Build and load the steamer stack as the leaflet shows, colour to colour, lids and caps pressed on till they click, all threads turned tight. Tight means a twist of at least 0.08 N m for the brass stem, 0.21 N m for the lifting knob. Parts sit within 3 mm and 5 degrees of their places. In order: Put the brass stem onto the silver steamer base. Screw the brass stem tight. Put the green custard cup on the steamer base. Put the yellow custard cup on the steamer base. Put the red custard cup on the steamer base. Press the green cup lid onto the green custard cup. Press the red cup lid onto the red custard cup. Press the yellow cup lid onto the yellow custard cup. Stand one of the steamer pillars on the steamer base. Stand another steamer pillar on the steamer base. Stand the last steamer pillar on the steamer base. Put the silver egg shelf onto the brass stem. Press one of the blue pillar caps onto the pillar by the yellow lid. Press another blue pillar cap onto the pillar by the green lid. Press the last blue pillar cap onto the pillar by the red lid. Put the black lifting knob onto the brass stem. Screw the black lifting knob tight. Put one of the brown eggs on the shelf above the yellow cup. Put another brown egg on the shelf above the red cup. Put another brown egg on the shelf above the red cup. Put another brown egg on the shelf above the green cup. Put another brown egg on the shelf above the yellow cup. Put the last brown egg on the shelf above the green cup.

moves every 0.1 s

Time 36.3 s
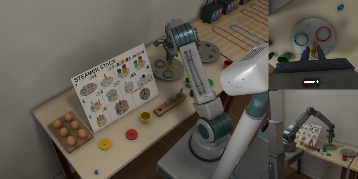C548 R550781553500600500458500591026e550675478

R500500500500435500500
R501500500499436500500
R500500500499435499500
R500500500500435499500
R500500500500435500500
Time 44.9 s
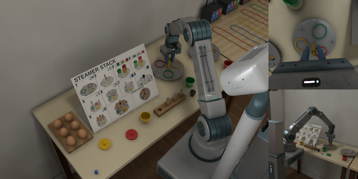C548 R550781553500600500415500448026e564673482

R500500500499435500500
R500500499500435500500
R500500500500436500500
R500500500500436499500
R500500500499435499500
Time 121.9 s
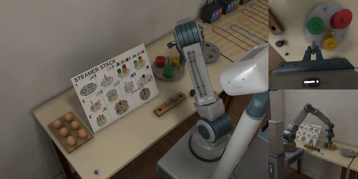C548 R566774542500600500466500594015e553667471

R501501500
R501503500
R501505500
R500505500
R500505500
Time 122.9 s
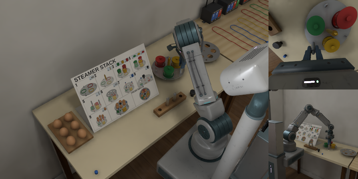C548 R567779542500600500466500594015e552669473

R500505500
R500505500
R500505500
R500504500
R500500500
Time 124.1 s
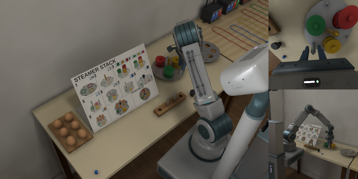C548 R567781543500600500466500594030e552670473

hold
hold
R500499499
R500494499
R500488500
R500481500
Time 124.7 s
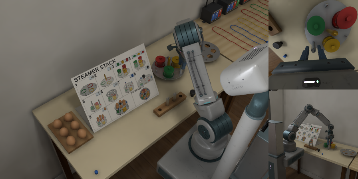C548 R567778542500600500466500594030e552669472

R499477498
R496476485
R492479471
R488484456
R486490448500500500504
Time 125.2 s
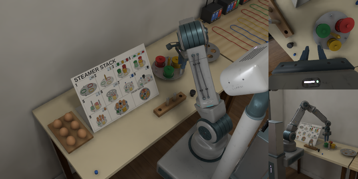C548 R563768530500600500466500594030e554660460

R485494443
R485495443
R484496443
R484498444
R485502448
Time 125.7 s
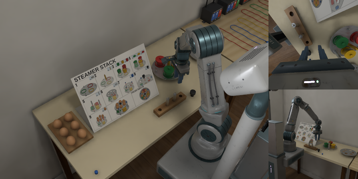C548 R556766501500600500466500594034e562649438

R487506454
R491510467
R495512480
R498509492
R499504498
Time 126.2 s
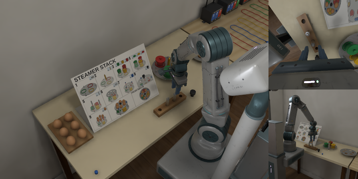C548 R553770489501600500466500594034e567646431

hold
hold
R500509500
R500518499
R500526499
R500526500
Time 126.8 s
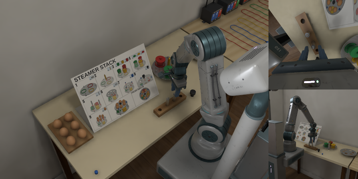C548 R553776489501600500466501594034e561648435

R500522501
R500516500
R500508500
hold
hold
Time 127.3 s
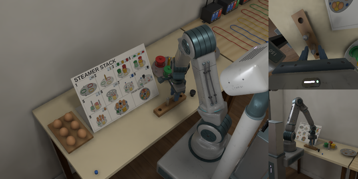C548 R553783489501600500466500594034e556651441

R500500500500500501466
hold
hold
hold
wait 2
R500494500
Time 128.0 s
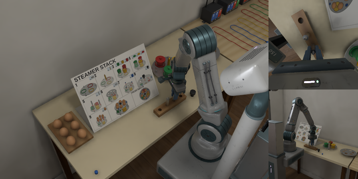C548 R553783489500600500466500594015e557651441

R500488500
R500482500
R500478501
R500471509
R500466519
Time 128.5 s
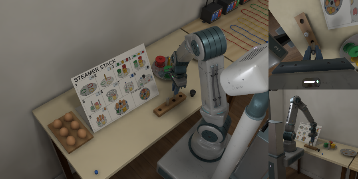C548 R553772491500600500466500594015e563648434

R500467534
R500472545500501499500
R499478553
R499482556
R499486557
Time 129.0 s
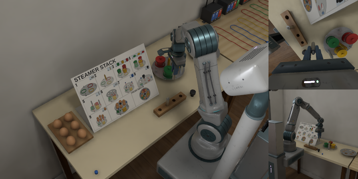C548 R552760515500600499467501594015e558650441

R499488557
R499490557
R499490557
R499491557
R499493557501499500500
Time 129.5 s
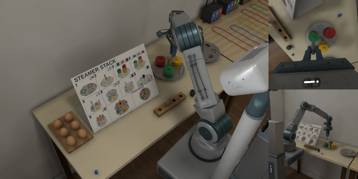C548 R551755543500600499467501594015e550661460

R499497557
R499503557501500500500
R499514555
R499525549
R499535536
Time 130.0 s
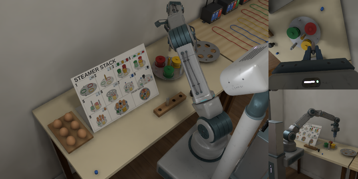C548 R551761570500600499467501594015e549680483

R499539524
R499534512
R499525505
R500513501
hold
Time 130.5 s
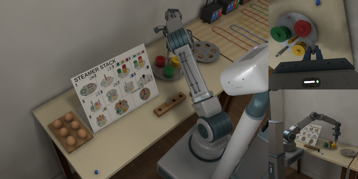C548 R550774575500600500467500594015e549690490

R500500499
hold
hold
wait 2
R500501500
R500502500
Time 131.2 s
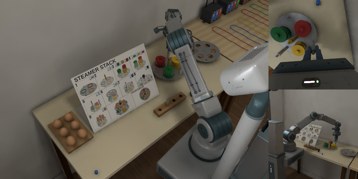C548 R550774574500600500467500594015e549690490

R500504500
R500505500
R500506500
R500506500
R500506500
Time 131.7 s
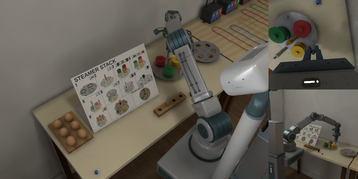C548 R550777574500600500467500594015e549691491

R500505500
R500505500
R500505499
R500506499
R499505500
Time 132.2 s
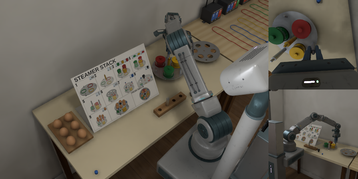C548 R550780574500600500467500594015e548692491

hold
R500502500
hold
hold
R500500500
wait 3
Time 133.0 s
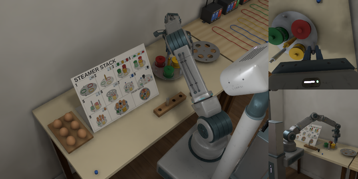C548 R550781574500600500467500594015e548693491

R500500500500500500515
hold
hold
hold
R500498500
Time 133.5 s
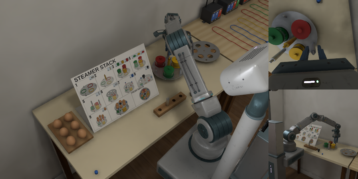C548 R550781574500600500467500594030e548693491

R500493500
R500487500
R500481500
R501476496
R502472486
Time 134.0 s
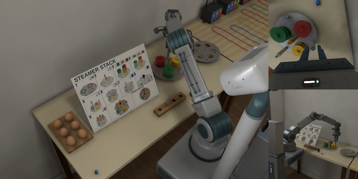C548 R550774574500600500467500594030e549689490

R504473472
R506480458
R507489449500500500504
R506495445
R505498444
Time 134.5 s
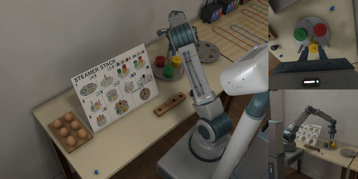C548 R553765554500600501467499594034e549671473

R504499444
R502499444
R499499443
R496499443
R494499444
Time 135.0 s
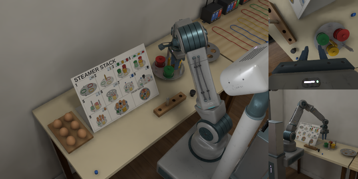C548 R554765525500600501467499594034e553656452

R492499445
R489499445
R487499445
R485500446
R485503449
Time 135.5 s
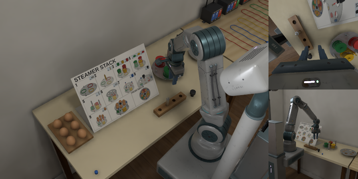C548 R549764498500600501466499594034e564647433

R486507453
R488511462499501500500
R492513475
R496513488
R498508495
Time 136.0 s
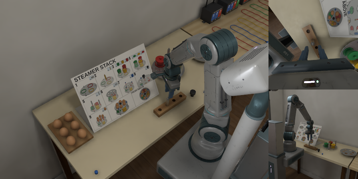C548 R544769481501600500467500594034e568645428

hold
hold
hold
R500509501
R500518501
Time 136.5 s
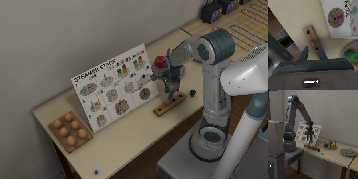C548 R544772481500600500467500594034e567646428

R499525500
R499526500
R501522500
R501516500500499501500
R500508500
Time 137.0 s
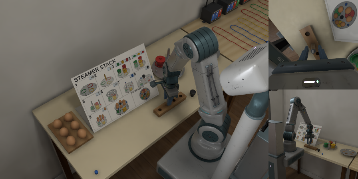C548 R544783481500600500467500594034e556649435

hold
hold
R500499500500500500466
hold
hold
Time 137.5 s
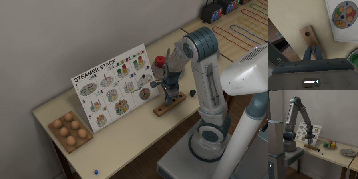C548 R544783481500600500467500594015e556650436

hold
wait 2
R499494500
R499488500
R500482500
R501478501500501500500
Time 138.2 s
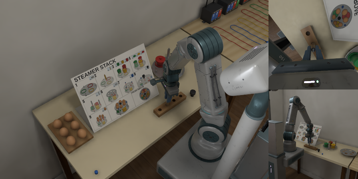C548 R544778481500600500467500594016e559648433

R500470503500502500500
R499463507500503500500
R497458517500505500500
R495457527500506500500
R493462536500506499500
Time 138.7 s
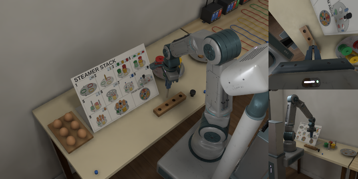C548 R542759489500600500473500596006e571645427

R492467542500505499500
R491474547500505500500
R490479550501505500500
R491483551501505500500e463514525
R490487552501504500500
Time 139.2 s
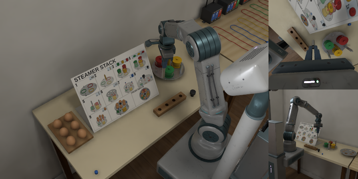C548 R537747513500600500482500598006e559649435

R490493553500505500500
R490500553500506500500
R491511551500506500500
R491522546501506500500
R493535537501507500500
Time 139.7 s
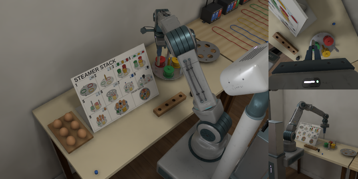C548 R532752538500600500492500600006e543661454

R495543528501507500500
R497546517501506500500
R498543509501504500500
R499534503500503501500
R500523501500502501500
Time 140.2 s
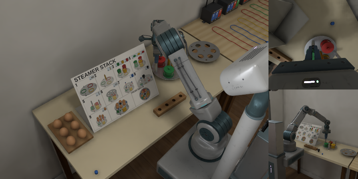C548 R531772544500600500501500600006e536673466

R501511501
hold
hold
R499502500
R500500500500500500523
hold
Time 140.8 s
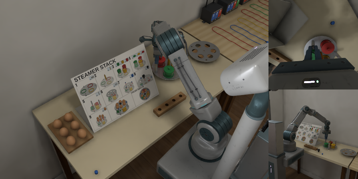C548 R531773544499600500501500600024e536674467

R500499500
hold
R500498500
R500494500
R500488500
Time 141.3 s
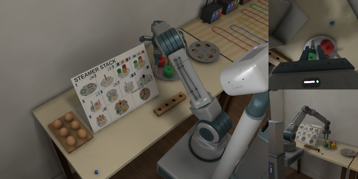C548 R531772545499600500501500600029e536673466

R500481500
R503478501
R514480507500496500500
R528486515500493500500
R541496523500491500500
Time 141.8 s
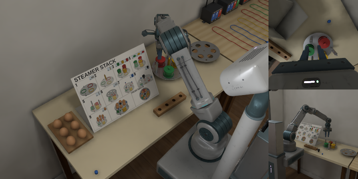C548 R536763547499600500496500600029e540670466

R548504528500491500500
R550509529500490500500
R550510529500490499540
R551509528500490499540
R550509528500491500540
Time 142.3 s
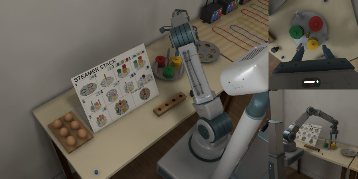C548 R560766562500600500480500598069e551676480

R550509528500491500535
R550509529500491500500
R550509529500490500500
R551510529500490500500
R550511528500490499500
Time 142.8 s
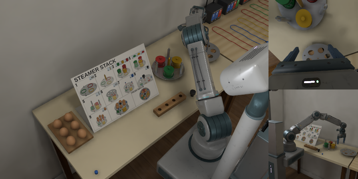C548 R585771577499600499464500593104e567688494

R548512527501490499500
R544515525501491500500
R539517522500491500500
R527518516500493500500
R514517509500495500500
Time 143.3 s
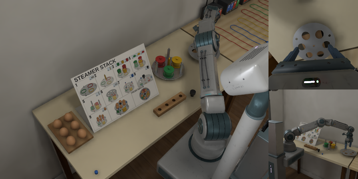C548 R606779588500600499450500586104e583705505

R505510503501497500500
R502504501
hold
hold
R500506501500501500500
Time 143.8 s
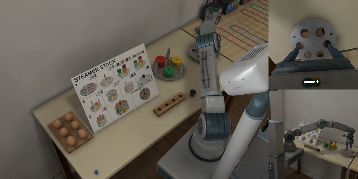C548 R607781589500600500447500585104e585707506

R501512501500502500500
R501517501
R501517501
R500515500
R500512500
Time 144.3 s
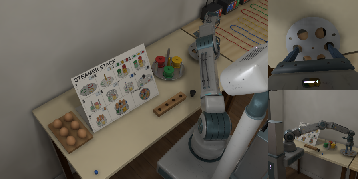C548 R607789590500600500449500586104e585711507

R499507500
hold
R500502500500500500460
R500502500500500500460
R500502499500500500460
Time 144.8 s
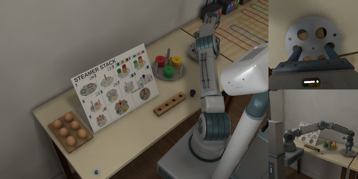C548 R607790590500600500449500586084e585711507

R500502499500500500490
R500502499500500500490
R500502500500500500490
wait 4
R500498500
R500493500
R498483498500496499500
R494473496500492500500
